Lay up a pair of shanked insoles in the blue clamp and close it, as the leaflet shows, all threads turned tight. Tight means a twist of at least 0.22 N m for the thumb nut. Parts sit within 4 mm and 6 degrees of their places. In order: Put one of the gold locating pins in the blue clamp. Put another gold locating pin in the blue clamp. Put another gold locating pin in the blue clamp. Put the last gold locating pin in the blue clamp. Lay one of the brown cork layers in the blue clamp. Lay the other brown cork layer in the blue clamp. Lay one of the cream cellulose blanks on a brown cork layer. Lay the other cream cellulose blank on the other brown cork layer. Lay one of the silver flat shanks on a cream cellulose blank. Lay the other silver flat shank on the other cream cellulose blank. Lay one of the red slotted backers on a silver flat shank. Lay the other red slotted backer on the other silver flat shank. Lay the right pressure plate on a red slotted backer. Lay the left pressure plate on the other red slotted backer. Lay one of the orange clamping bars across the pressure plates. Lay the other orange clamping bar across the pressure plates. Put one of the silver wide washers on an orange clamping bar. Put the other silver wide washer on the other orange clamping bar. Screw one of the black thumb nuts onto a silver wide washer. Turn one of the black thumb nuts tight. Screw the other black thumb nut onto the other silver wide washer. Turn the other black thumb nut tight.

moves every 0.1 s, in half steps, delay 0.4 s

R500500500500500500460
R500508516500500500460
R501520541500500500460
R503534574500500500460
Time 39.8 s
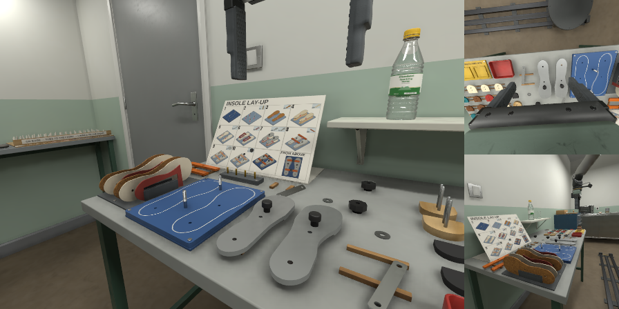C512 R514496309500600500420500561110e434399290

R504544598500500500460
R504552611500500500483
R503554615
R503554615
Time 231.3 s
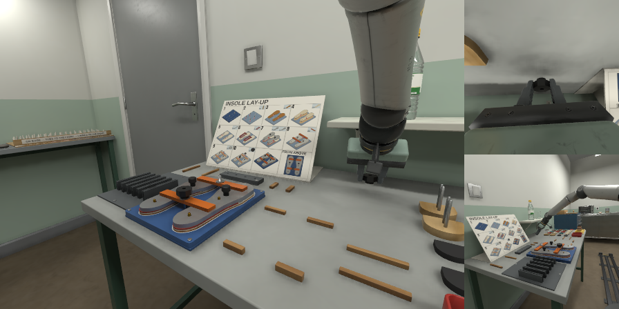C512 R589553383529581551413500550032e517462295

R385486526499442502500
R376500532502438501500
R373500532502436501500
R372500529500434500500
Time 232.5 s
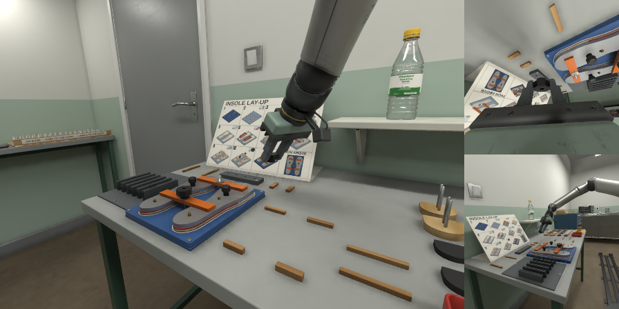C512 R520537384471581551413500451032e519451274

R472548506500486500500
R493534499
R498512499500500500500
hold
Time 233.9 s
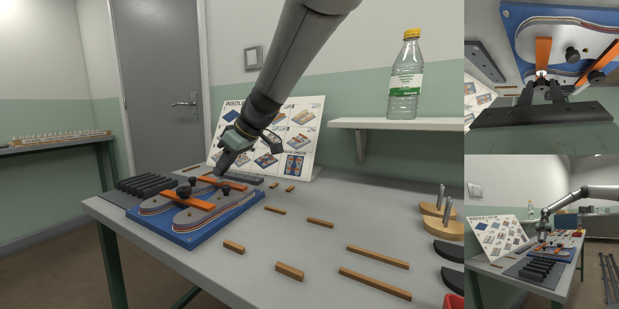C512 R490547389449581529450500413032e520463289

hold
hold
R502502501500500500512
hold
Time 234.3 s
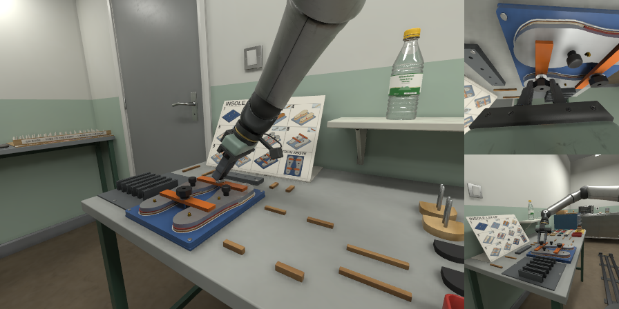C512 R490550389449581529450500413032e520465290

hold
hold
R500500500495500491500
R498502499485500473500
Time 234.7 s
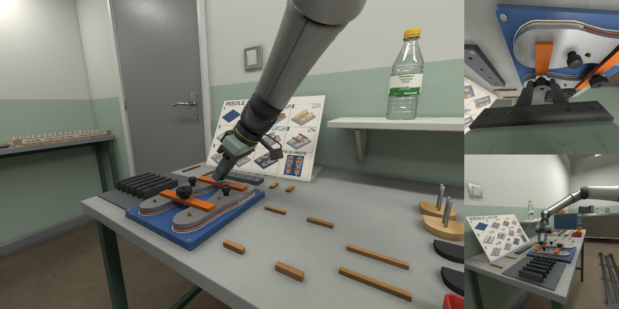C512 R490550389449581529450500413044e520465290

R497504500475500457500
R500502500470500448500
R503500500468500447500e413422584
R504498498472500452500
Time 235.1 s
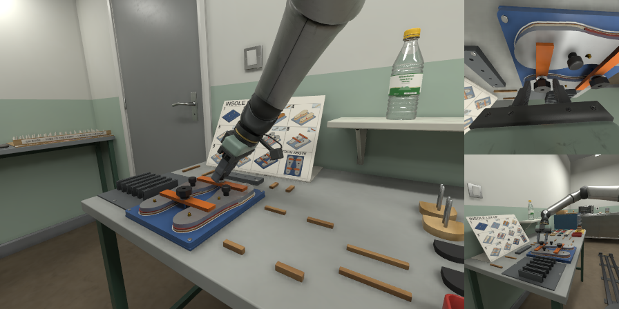C512 R491550389451583528450500413044e519463291

R504498498480500464500
R500496500491500483500
R500498500
hold
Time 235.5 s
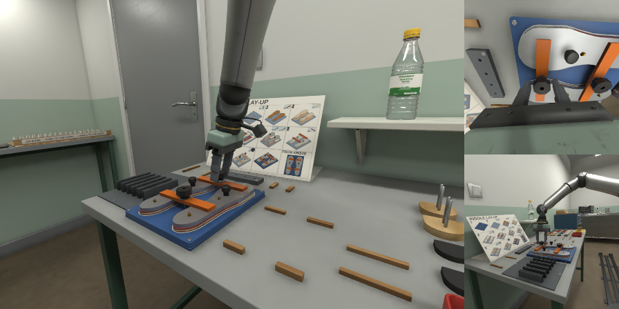C512 R490551389484598509450500413044e503445307

hold
R500500500500476500500
R500500500500448500500
R500500500500426500500
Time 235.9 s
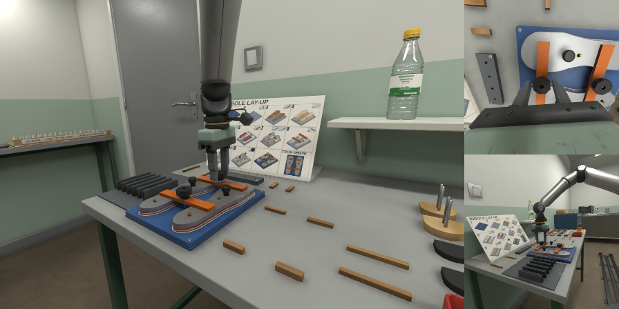C512 R491550389500600500450500413044e495441314

R500502500500410500500
R500500500500402500500
R500500500500402500500e526526487
R500500500500402500500
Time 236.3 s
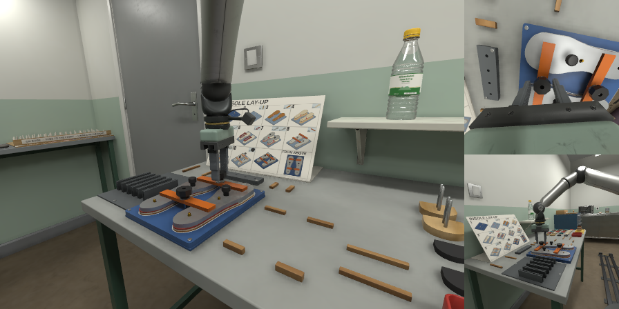C512 R491550389500600500468500405044e496442314

R500502500500404500500
R500500500500418500500
R498500499500438500500
R500500500500466500500e509512495
